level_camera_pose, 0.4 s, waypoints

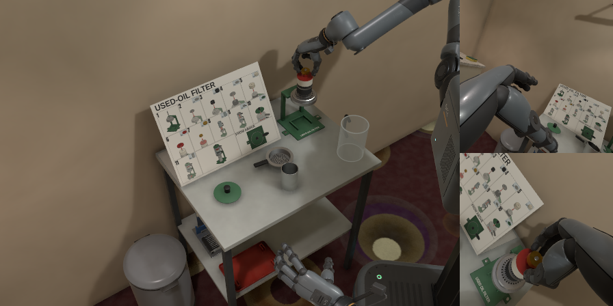R 208 987 1357, 0 100 1, -85 0 53, 36, tips 17 20 124, 26 73 124, 6 73 124, -13 40 65. L 124 987 616, -8 31 95, 93 38 -4, 96, tips 17 13 122, 29 -106 123, 6 -107 125, -18 -107 121. Base. Camera 1978, -4 71 70, 100 6 0
R552747589500600501415500553036t500500500i500500500m500500500r500500500 L531747404492531595593538496096t500500500i500500500m500500500r500500500 B500500500

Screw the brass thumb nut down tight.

R552746590499600501400499507036t500500499r500500502
